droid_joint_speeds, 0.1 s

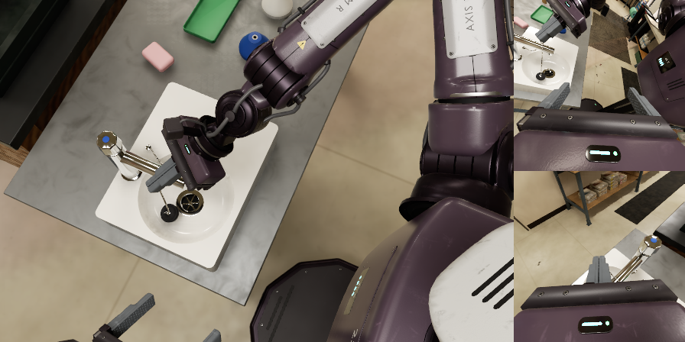R joints -41 130 25 131 -4 -8 -74, 484 -78 271, 51 61 -61, 77 -64 0, 0. L joints 60 72 -46 127 -64 46 -98, 339 96 353, -25 -82 -52, -92 3 40, 110. Torso joints 800. Camera 243 56 1014, 12 -29 -95, -91 -41 0

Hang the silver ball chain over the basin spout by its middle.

[-0.41, 0.15, 0.06, -0.35, 0.29, 0.03, -0.15, 1.00, 0.00, 0.01, 0.00, 0.01, 0.01, 0.00, 0.00, 0.00, 0.000]
